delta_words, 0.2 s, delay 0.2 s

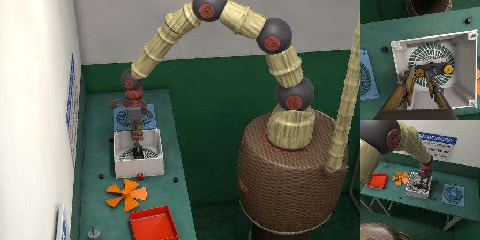R -167 1265 1620, 1 100 0, 3 0 -100, 29. Base. Camera 1344, 0 59 81, 100 0 0

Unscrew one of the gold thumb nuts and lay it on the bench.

R right 1 down 21 tipaway 0 close 16 B500500500
